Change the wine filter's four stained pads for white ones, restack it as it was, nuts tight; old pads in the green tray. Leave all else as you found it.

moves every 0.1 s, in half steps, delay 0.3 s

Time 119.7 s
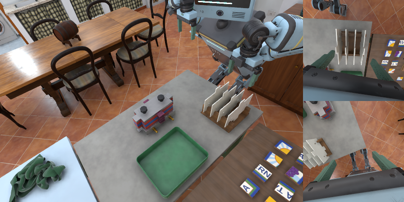C547 R531619474500600501455499589110e524600542 L582639398501600500545500411110e657601402

hold
B500499501
B499497504
B499493509
B499490513
B498486517
B497483521
B497481525
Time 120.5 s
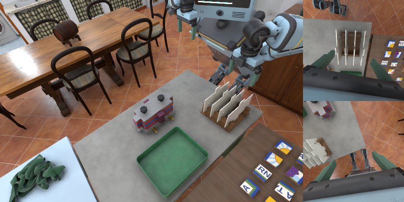C547 R532619474500600501453499588110e523600542 L584639399501600500547500412110e659601405

B497478529
B497475533
B497472536
B497470538
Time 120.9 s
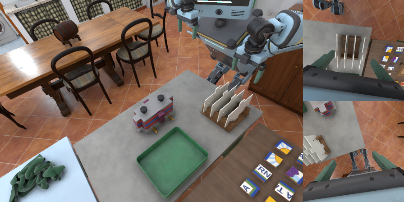C547 R533619476500600501447499585110e519600542 L590639404501600500553500415110e666601416

B496468541
B496466543
B496465545
B496463547
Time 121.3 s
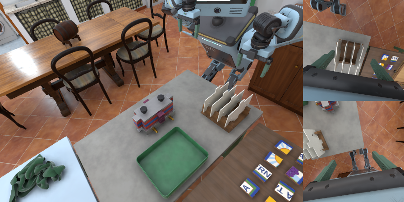C547 R535619477500600501438499578110e513600542 L600639412500600500562500421110e674601433

B496462549
B496462549
B496462550
B495461550
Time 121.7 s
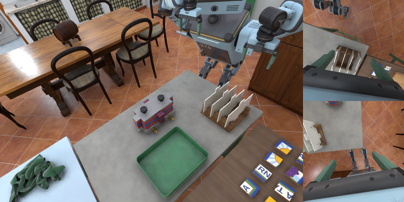C547 R537619479500600501427499569110e506600541 L610639425500600500572500431110e681601456

B495461550
B496462549
B496463548
B496463547
